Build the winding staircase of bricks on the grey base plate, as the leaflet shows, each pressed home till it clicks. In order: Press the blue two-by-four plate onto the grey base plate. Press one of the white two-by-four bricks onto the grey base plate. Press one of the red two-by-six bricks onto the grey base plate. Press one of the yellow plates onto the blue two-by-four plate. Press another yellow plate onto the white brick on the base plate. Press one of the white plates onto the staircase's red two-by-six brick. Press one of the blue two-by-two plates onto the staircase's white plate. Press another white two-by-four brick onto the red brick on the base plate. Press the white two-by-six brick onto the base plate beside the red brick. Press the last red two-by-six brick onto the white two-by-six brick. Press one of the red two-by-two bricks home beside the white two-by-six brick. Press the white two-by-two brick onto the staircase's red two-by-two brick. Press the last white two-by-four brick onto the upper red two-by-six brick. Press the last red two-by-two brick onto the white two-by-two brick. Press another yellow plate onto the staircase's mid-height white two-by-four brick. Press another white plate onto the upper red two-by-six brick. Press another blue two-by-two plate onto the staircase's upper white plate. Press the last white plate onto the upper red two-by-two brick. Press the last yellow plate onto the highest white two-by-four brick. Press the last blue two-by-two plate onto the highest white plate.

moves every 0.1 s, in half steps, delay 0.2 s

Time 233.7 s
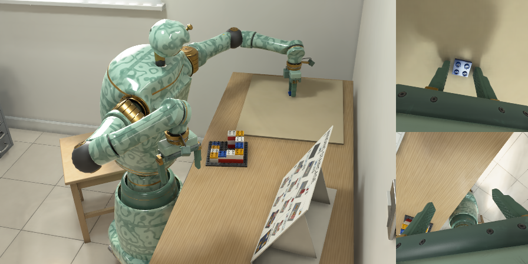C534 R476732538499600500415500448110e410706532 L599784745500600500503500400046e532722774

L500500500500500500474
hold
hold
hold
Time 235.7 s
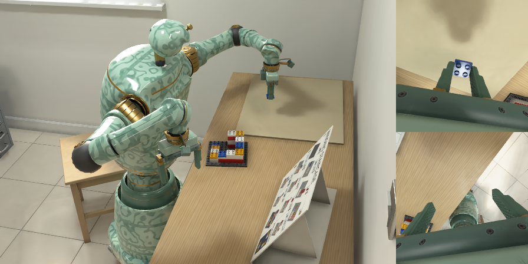C534 R476732538499600500415499448110e410706532 L564763700501600500497500400031e537717768

L430500412498506502500
L430500410
L430500410500504500500
L430500410500504500500
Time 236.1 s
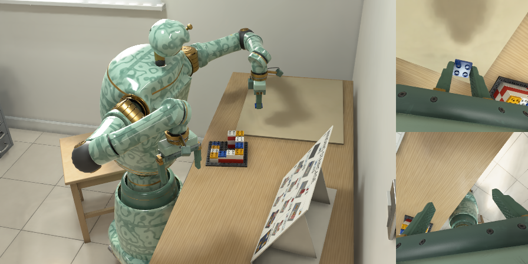C534 R476732538499600500415499448110e410706532 L549763682500600500494500400031e547717755

L430502412498504502500
L430502412498504502500
L430502412498504500500
L432504412498504500500
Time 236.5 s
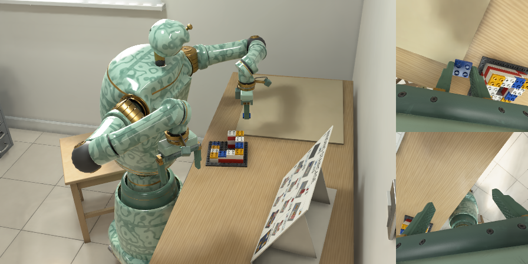C534 R476732538499600500415499448110e410706532 L534763663500600500491500400031e555718733

L442508427
L458510450
L477508473
L491504488
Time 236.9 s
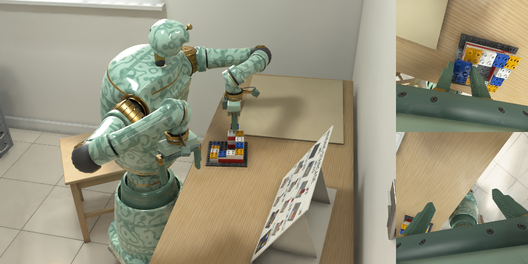C534 R476732537499600500415500448110e410706532 L522765648500600499489500401031e556720713

hold
L498500500
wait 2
L498502500
L498504498
